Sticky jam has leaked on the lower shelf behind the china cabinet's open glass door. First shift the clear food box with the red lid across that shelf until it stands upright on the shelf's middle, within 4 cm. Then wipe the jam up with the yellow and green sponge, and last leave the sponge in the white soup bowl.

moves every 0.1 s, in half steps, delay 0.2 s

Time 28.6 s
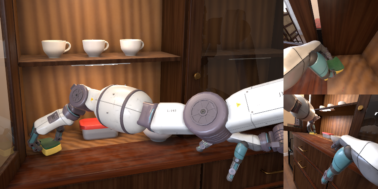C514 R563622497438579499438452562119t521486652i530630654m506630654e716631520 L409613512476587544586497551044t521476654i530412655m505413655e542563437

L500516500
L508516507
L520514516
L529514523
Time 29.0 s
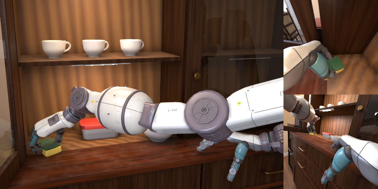C514 R564622497438579499438452562119t521486652i530630654m506630654e716631520 L409615512476586544586498552044t521476654i530412655m506413654e542562439

L530514525
L525494516
L519470505501502497500
L519448496502506499500e495512462
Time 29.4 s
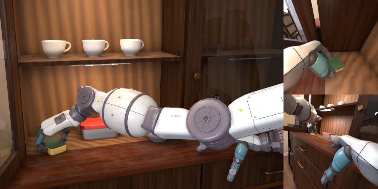C514 R564622496438579499438452562119t521486652i530630654m506630654e716631520 L414615515475587544586498552044t521476654i530412655m506411654e544567437

L527436494500512500500
L535444492499514498500
L535454492501514497500
L520470495502510499500
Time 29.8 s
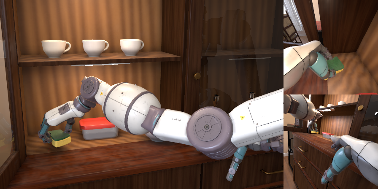C514 R563622497438579499438452562119t521486652i530630654m506630654e716631520 L419605515477587545588499547044t521476654i530412655m505412655e544570430

hold
hold
hold
hold
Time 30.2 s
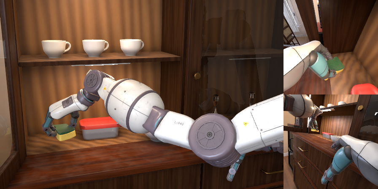C514 R563622497438579499438452562119t521486652i530630654m506630654e716631520 L423600514480587546590498543044t521476654i530412655m505412655e544573425

hold
L533498509498510501500
L566496523497520504500
L593496530498528505500
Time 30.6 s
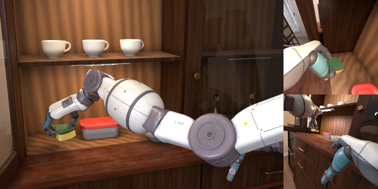C514 R563622497438579499438452562119t521486652i530630654m506630654e716631520 L424599515481587546591498542044t521476654i530412655m505412655e544573425

L599492534498532505500e520546450
L605494535498534505500e518538451
L605494535498534505500
L605494535498534505500
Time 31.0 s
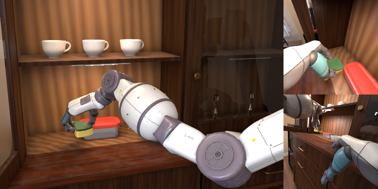C514 R563622497438579499438452562119t521486652i530630654m506630654e716631520 L443598521486587548597503523044t521476654i530412655m505412655e548582416

L605494535499532503500
L605494535499530503500
L606490537499530503500e511518475
L606492537499530503500
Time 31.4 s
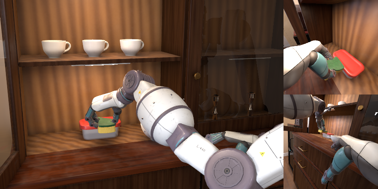C514 R563622497438579499438452562119t521486652i530630654m506630654e716631520 L465597528493587549600507501044t521476654i530412655m505412655e552589409

L605492535499530503500
L606492537500530504500
L606492537498530505500
L606490537497530504500e506506494
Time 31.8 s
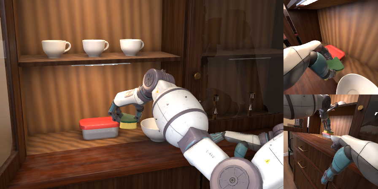C514 R563622497438579499438452562119t521486652i530630654m506630654e716631520 L487595535500587549598510481044t521476654i530412655m505412655e555594405

L602492534499528503500e505504497
L588492531501524502500e504504500
L571496524501520502500
L540496514500512500500
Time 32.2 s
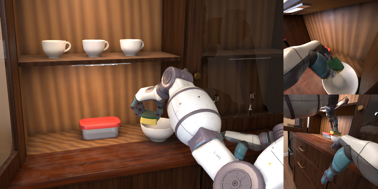C514 R563622497438579499438452562119t521486652i530630654m506630654e716631520 L508593542506588548592514462044t521476654i530412655m505412655e557596404

hold
L501500502
hold
hold
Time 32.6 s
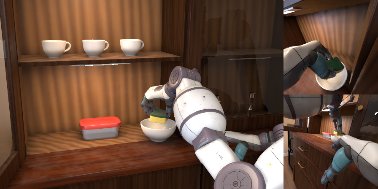C514 R563622497438579499438452562119t521486652i530630654m506630654e716631520 L516593545509588547589514456044t521476654i530412655m505412655e558596404

hold
hold
L499498498
hold
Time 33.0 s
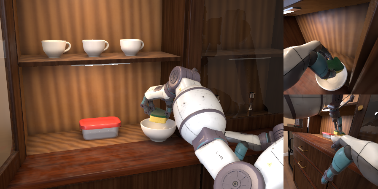C514 R563622497438579499438452562119t521486652i530630654m506630654e716631520 L516593545510588547589514456044t521476654i530412655m505412655e558596404

hold
hold
L500520500
L501538497
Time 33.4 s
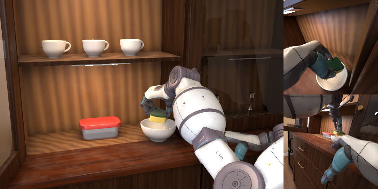C514 R563622497438579499438452562119t521486652i530630654m506630654e716631520 L516592545510588547589514456044t521476654i530412655m505412655e557596404

L502548495
L502544495
L502544495
L500542496
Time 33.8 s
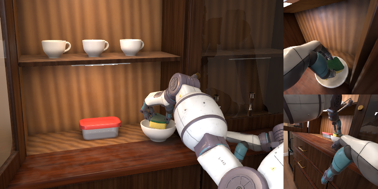C514 R563622497438579499438452562119t521486652i530630654m506630654e716631520 L516599544510588547589514456044t521476654i530412655m505412655e560599402

L501526497t500499500i500498500m500498500
Lt500508500i500489500m500489500
L500500500t500513499i500484499m500484499
Lt501511499i500487499m500486499
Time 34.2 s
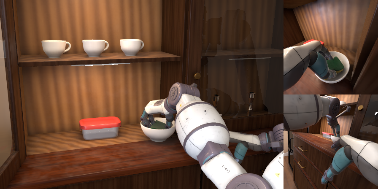C514 R563622497438579499438452562119t521486652i530630654m506630654e716631520 L516606543510588547589514456048t521477654i530409655m505410655e563602400

Lt501508499i500491499
Lt500507499i500497500
Lt500508499i499500500m500495500
Lt500509499i500501500
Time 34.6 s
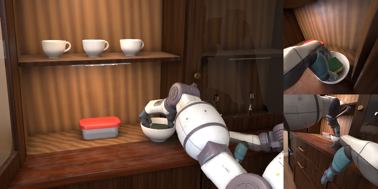C514 R563622497438579499438452562119t521486652i530630654m506630654e716631520 L516606543510588547589514456070t522486653i530393654m506397654e563602400

Li500501500m500494500
Lt500510500m500493501
Lm500492501
Lt500511500m499491501
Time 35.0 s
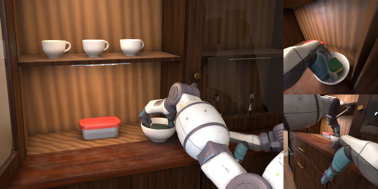C514 R563622497438579499438452562119t521486652i530630654m506630654e716631520 L516606543510588547589514456070t522486653i530394654m506398654e563602400

Lm499491500
Lt500510499m499491500
Lm499490500
hold
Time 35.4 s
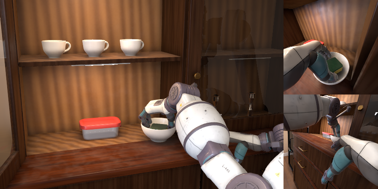C514 R563622497438579499438452562119t521486652i530630654m506630654e716631520 L516606543510588547589514456073t522489654i530394654m506397655e563602400

Lm499489500
Lt499511499
Lm499488500
Lt499512499m498488500
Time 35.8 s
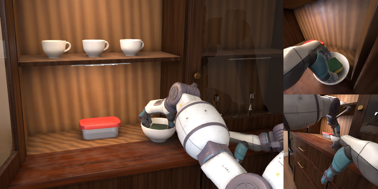C514 R563622497438579499438452562119t521486652i530630654m506630654e716631520 L516606543510588547589514456072t522488653i530394654m506397655e563602400

Lm498487500
Lt500512499
L499498498m499487500
L499476498500500500500t500513499m499486500
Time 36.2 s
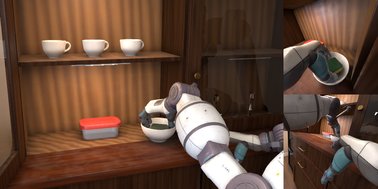C514 R563622497438579499438452562119t521486652i530630654m506630654e716631520 L516606543510588547589514456073t521489653i530394654m506397655e563602400

L502452499t500515498i500498500m499484499e481480504
L509438495t500513498i500495500m499487498
L522442490t501505500i500491500m501498500
L549458477t500501501i500490500m501500501
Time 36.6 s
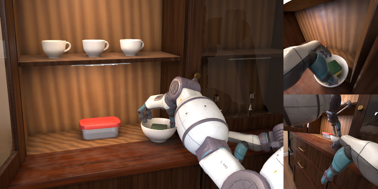C514 R563622497438579499438452562119t521486652i530630654m506630654e716631520 L516599543509588547589514456094t521501652i530393654m505382654e561600401

L576472464t500501501i500489500m501499501
L592484455t500505501i500490500m500494500e518518462
L595486453t500508500m500491500e518518462
L596486455t500507499i500495500m500492500e520516466
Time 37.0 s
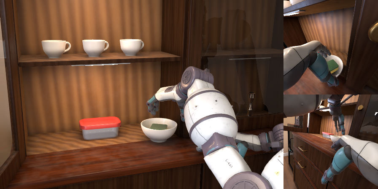C514 R563622497438579499438452562119t521486652i530630654m506630654e716631520 L528591537509588547589514456106t521506653i530379655m506379655e561600398

L595488456i500495499
L581488461
L566494470497502499500
L539496483
